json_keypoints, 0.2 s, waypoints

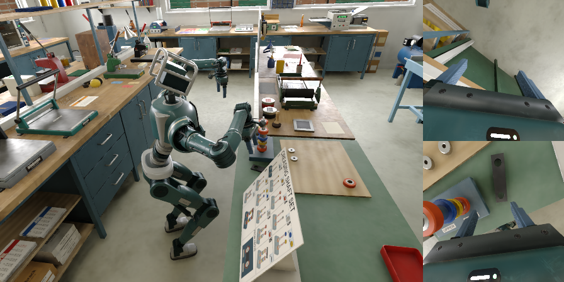R 355 -332 110, 21 -19 -96, -67 -75 0, 72. L 412 284 161, 0 0 -100, 0 100 0, 110. Base. Camera -134 -1245 807, 24 81 -54, 95 -31 -4
{"right": {"points": [329.1, -309.2, 225.1, 385.5, -297.2, 110.2, 324.1, -366.0, 109.8]}, "left": {"points": [412.6, 283.9, 281.1, 412.4, 349.1, 161.2, 412.5, 219.1, 161.1]}, "base": [0.0, 0.0, 0.000]}

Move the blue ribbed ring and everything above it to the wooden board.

{"right": {"points": [320.2, -253.6, 249.7, 389.0, -249.7, 141.2, 330.8, -321.1, 140.8]}, "left": {"points": [412.5, 284.3, 281.2, 412.4, 349.3, 161.2, 412.5, 219.3, 161.2]}, "base": [-0.1, 0.2, 0.000]}
